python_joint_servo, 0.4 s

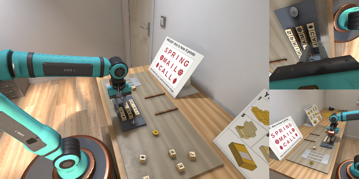R joints -16 -24 128 0 76 -88, 390 92 893, 0 0 -100, -97 -23 0, 29. Camera 424 -503 1419, 6 81 -58, 100 -9 -2
arm.servo_j([-0.271, -0.422, 2.229, 0.002, 1.335, -1.536])
arm.gripper.move(0.029)

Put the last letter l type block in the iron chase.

arm.servo_j([-0.062, -0.325, 2.145, 0.001, 1.323, -1.645])
